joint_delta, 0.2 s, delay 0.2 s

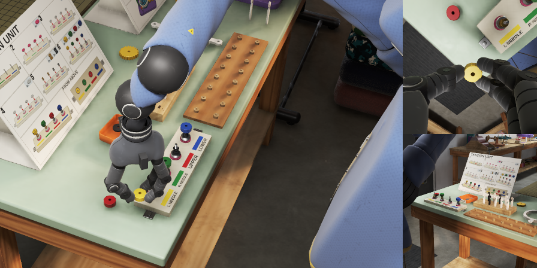R joints 127 -11 -101 101 -65 32 -30, 509 332 986, 0 -1 -100, -56 -83 1, 15, tips 0 -18 176, 15 19 177, -15 20 178. Torso joints 543. Base. Camera -86 1071 2071, 37 -62 -69, -82 -56 6

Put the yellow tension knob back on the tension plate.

R559532448539584534057486t500508497i500494498m500493498 B500500500
